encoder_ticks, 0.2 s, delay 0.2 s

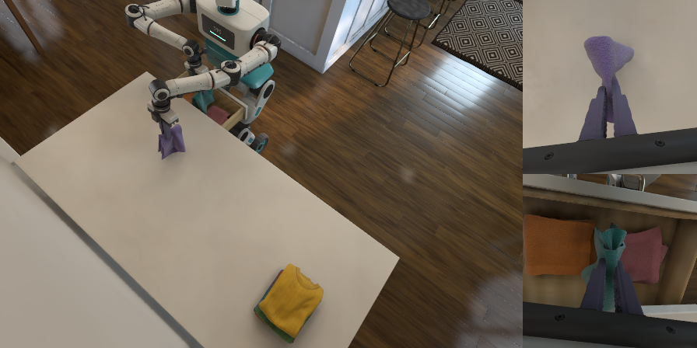R joints 93 22 -101 129 -98 70 -70, 279 -1 812, 0 20 -98, 3 98 20, 13. L joints 101 6 -91 30 -87 94 -157, 660 154 957, 10 0 -99, 1 100 0, 9. Torso joints 280. Base. Camera 1099 901 2128, -42 -23 -88, -62 78 9
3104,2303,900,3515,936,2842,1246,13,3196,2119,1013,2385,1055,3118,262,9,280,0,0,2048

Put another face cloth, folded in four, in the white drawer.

3075,2374,878,3552,878,2794,1222,7,3196,2119,1013,2385,1056,3118,262,5,280,0,0,2048
